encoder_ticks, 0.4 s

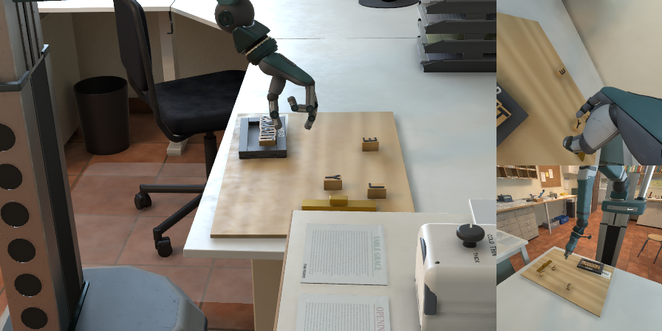R joints 25 59 117 -34 -29, 503 -214 112, -4 -30 -95, 100 -5 -3, 27, tips 15 18 125, 16 76 126, 6 44 74. Torso joints 772. Base. Camera 452 -1701 732, -2 90 -43, 100 1 -4
2337,2718,3376,1656,1723,27,15,18,125,16,76,126,6,44,74,772,0,0,2048

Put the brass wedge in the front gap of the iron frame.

2408,2813,3149,1764,1656,27,15,18,125,16,76,126,6,44,74,772,0,0,2048
